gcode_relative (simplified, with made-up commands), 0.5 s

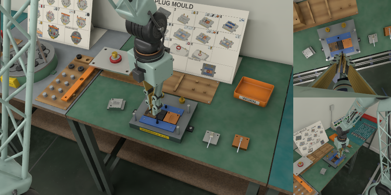R 550 -117 906, 0 1 -100, -38 -92 0, 3. Base. Camera -55 -458 1672, 60 36 -72, 44 -90 -9

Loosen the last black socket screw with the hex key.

G91 G1 X1.5 Y2.1 Z8.5 A0.0 B0.0 C-24.5 S0.0
